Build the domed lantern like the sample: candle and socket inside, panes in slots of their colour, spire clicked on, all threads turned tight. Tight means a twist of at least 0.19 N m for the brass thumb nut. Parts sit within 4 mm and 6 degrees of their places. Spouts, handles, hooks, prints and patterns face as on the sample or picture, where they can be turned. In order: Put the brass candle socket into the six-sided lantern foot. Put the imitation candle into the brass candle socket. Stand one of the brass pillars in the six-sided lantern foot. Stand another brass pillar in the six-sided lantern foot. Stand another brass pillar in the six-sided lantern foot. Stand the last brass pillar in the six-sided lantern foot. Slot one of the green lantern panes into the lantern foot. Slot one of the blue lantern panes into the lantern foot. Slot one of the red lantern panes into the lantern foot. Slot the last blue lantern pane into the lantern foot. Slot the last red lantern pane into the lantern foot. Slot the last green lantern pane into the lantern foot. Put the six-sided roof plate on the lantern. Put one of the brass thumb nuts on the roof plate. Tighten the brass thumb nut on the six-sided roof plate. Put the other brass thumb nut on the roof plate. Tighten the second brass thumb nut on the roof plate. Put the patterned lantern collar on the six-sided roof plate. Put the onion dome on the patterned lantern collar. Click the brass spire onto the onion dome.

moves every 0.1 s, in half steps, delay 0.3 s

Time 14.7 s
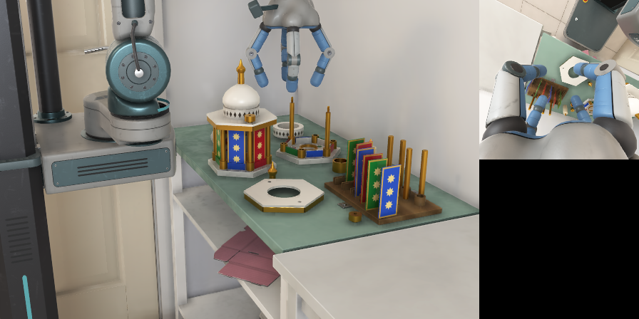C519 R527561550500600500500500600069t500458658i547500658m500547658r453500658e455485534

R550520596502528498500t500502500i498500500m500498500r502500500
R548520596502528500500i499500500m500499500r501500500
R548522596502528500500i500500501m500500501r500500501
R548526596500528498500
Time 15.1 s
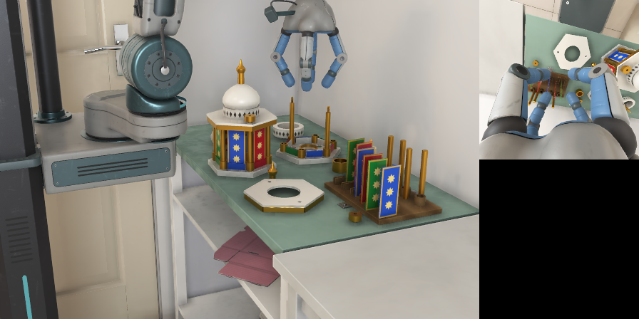C519 R538566570500600499521501598048t500467657i534500657m500534657r466500657e471486542

R547530594500528498500
R545536592500528498500
R545546588500526498500
R541558584500522498500e561536563
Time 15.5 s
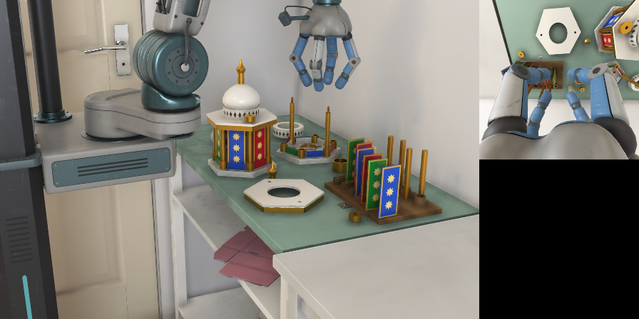C519 R548571591500600500541500591049t500466658i534500657m500534657r466500657e486488554

R538568575502516500500
R533578565502508498500
R528588556
R521596542
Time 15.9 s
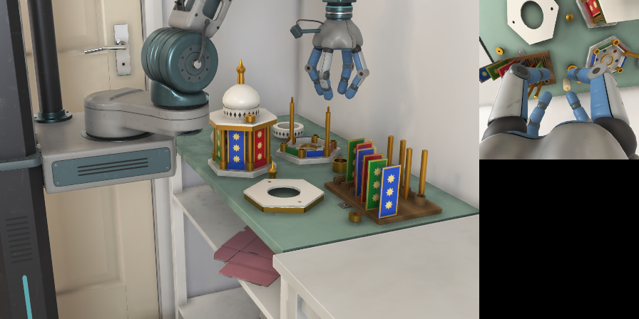C519 R557582610500600499557501582049t500466658i534500657m500534657r466500657e500494568

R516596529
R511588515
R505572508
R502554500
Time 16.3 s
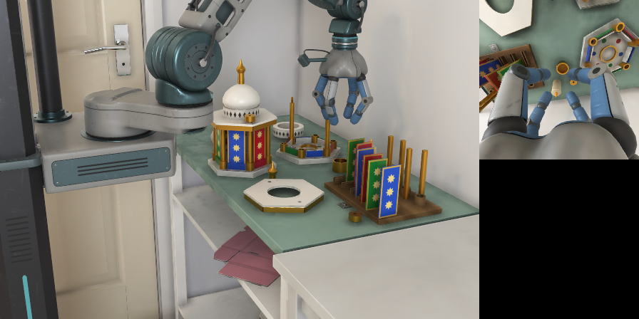C519 R563601621500600499559501581049t500466658i534500657m500534657r466500657e511503580

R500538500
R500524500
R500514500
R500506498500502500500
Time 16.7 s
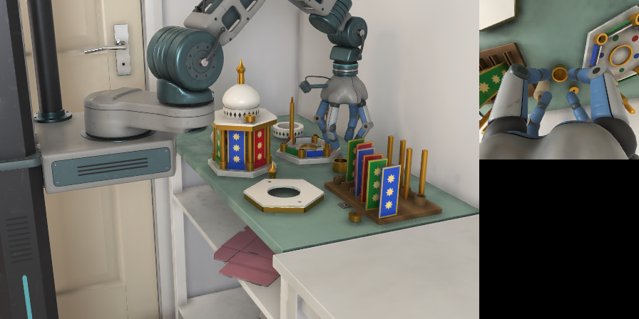C519 R564615623500600500558500581049t500466658i534500657m500534657r466500657e516510585

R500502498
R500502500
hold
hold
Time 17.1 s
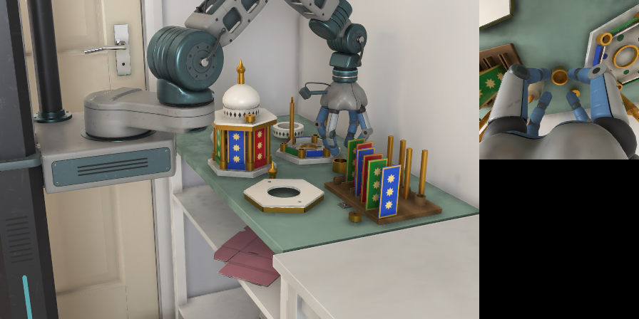C519 R564618623500600500559500581049t500466658i534500657m500534657r466500657e517511586

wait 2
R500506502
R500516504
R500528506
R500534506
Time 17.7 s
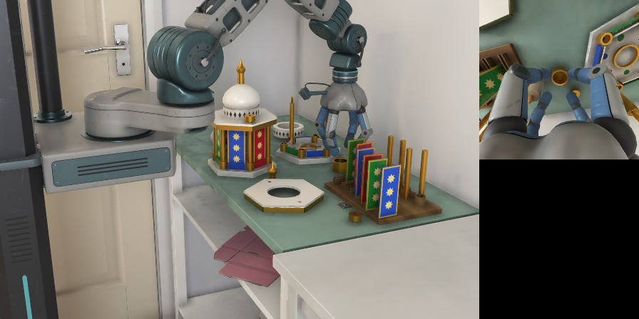C519 R564618623500600500559500581049t500466658i534500657m500534657r466500657e517511586

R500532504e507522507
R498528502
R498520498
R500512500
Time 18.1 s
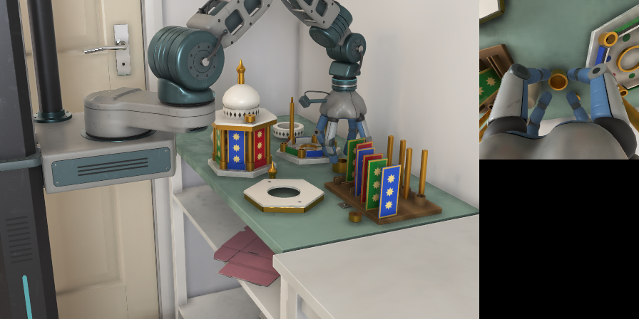C519 R564624624500600500559500581049t500466658i534500657m500534657r466500657e519514588

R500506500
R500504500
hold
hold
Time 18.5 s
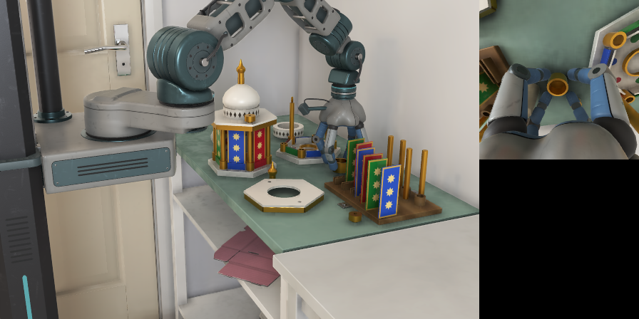C519 R564628624500600500559500581049t500466658i534500657m500534657r466500657e520517589

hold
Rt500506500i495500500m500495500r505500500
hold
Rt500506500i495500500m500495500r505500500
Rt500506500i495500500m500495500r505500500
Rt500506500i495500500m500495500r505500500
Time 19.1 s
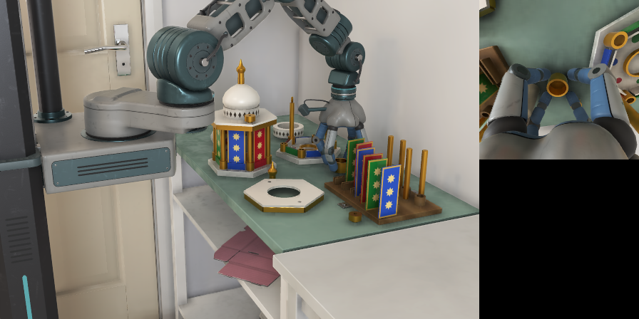C519 R564628624500600500559500581048t500467658i533500657m500533657r467500657e520517589

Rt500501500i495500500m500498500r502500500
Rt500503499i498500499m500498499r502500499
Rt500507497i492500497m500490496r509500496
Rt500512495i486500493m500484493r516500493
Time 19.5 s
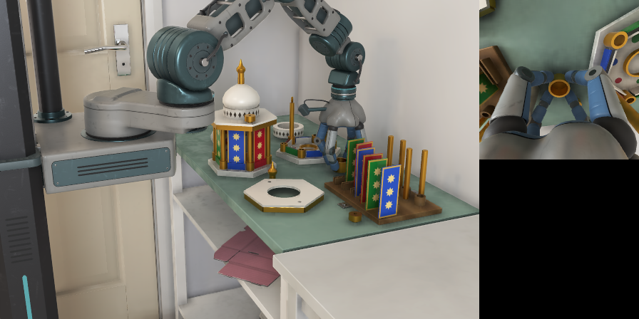C519 R564628624500600500559500581036t500474658i527500658m500528658r472500658e520517589

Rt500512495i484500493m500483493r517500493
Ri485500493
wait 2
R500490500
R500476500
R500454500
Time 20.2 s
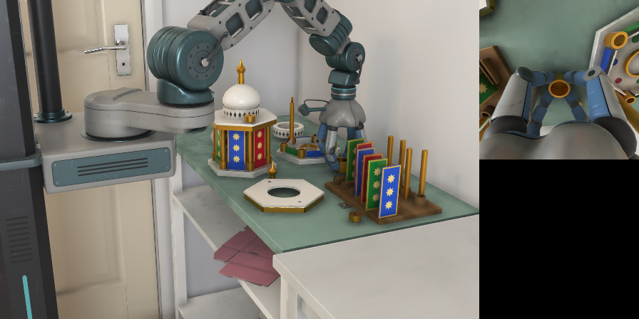C519 R564628624500600500559500581033t500475658i526500657m500527657r473500657e520517589

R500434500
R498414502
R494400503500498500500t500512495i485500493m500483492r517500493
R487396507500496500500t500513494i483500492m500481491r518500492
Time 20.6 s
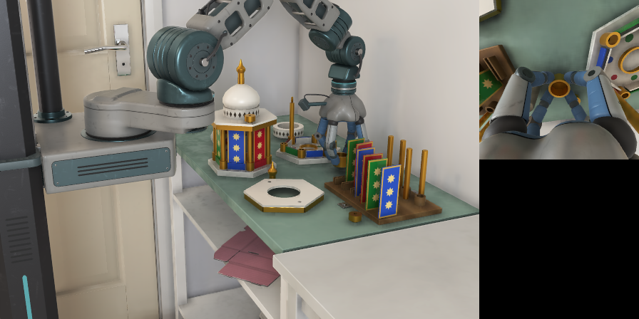C519 R564623624500600500559500581033t500475658i526500657m500527657r473500657e519514588

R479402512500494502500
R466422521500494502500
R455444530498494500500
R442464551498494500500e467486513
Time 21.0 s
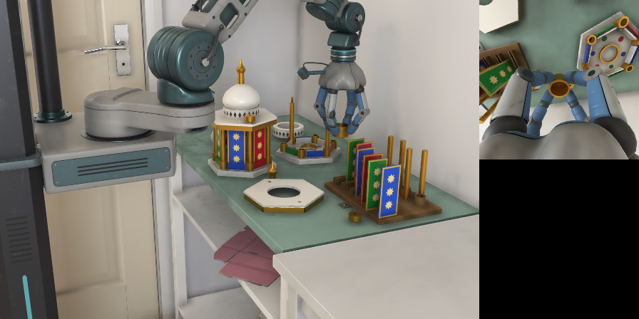C519 R562603625501600500558499582033t500475657i526500657m500527657r473500657e512505584

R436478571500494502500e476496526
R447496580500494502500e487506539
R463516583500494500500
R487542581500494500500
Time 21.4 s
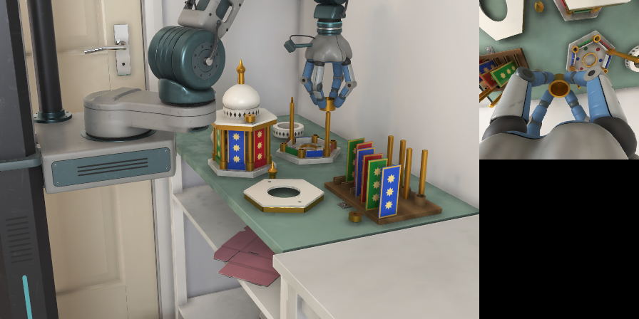C519 R553590631501600500554500584033t500475657i526500657m500527657r473500657e505499584

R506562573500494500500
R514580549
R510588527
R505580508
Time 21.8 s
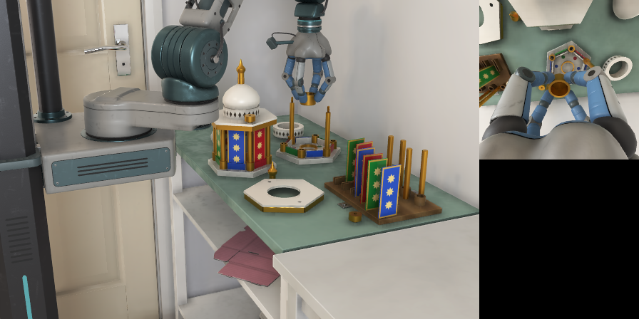C519 R545593649500600500550500586033t500475657i526500657m500527657r473500657e505502595

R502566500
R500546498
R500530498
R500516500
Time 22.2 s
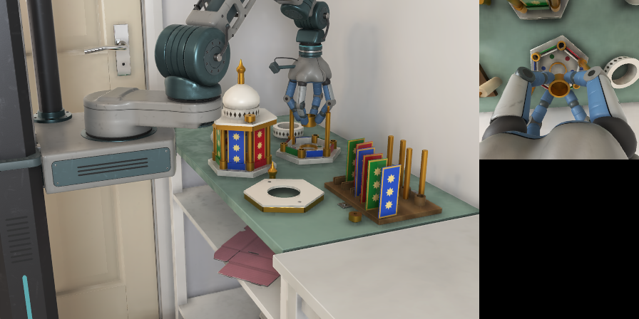C519 R547610656500600499549501587033t500475657i526500657m500527657r473500657e510511605

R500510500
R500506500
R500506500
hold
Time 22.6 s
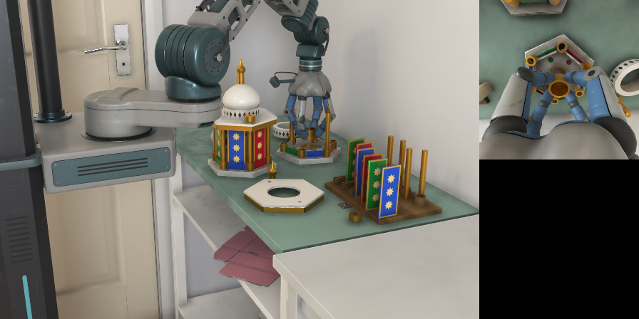C519 R547618656500600500549500587033t500475657i526500657m500527657r473500657e511514607

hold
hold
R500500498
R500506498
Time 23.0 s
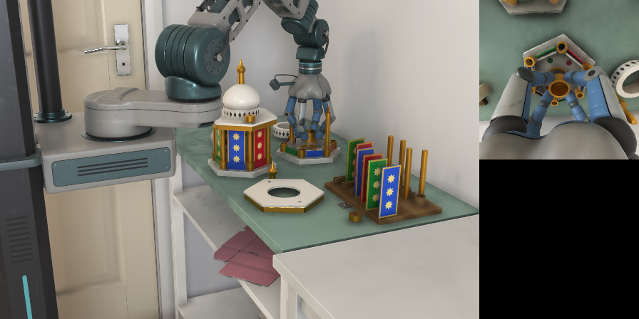C519 R547619656500600500549500587033t500475657i526500657m500527657r473500657e511515607

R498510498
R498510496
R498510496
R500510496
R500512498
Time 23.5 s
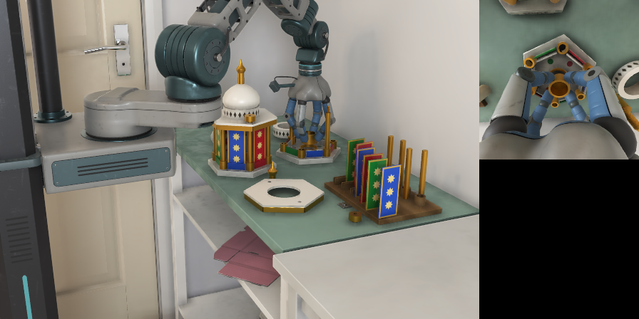C519 R547621656500600500549500587033t500475657i526500657m500527657r473500657e511515607

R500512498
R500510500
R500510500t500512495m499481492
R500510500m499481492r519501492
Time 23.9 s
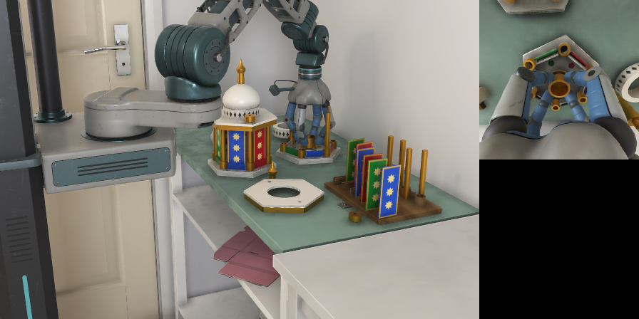C519 R547623655500600500549500587033t500475657i526500657m500527657r473500657e512516607

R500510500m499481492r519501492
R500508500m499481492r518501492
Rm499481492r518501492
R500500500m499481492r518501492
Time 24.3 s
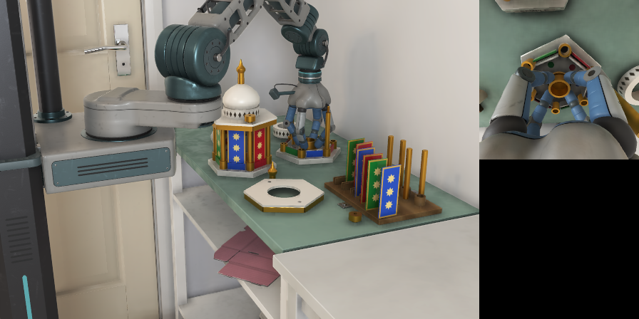C519 R547625655500600500549500587033t500475657i526500657m500527657r473500657e512517608

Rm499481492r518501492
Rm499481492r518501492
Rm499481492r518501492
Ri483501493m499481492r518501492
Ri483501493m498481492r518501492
